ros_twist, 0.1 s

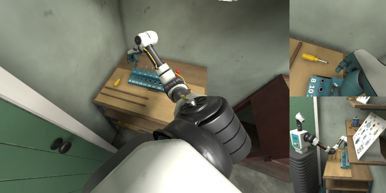R 551 -403 167, -5 19 -98, 97 22 -1, 19, tips 15 23 124, 15 70 125, 7 44 74, -10 40 66, -22 39 59. Base. Head -43 55. Camera 45 -54 658, 42 -38 -83, -68 -74 0

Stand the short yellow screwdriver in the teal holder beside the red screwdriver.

twist: {linear: {x: 0.065, y: 0.112, z: -0.055}, angular: {x: -0.65, y: -0.13, z: 0.21}}
gripper: {position: 0.019}
thumb: {thumb_x: 0.000, thumb_y: 0.000, thumb_z: 0.000}
index: {index_x: 0.000, index_y: 0.000, index_z: 0.000}
middle: {middle_x: 0.000, middle_y: 0.000, middle_z: 0.000}
ring: {ring_x: 0.000, ring_y: 0.000, ring_z: 0.000}
little: {little_x: 0.000, little_y: 0.000, little_z: 0.000}
cmd_vel: {linear: {x: 0.000, y: 0.000}, angular: {z: 0.00}}
head: {pan: 0.00, tilt: 0.00}
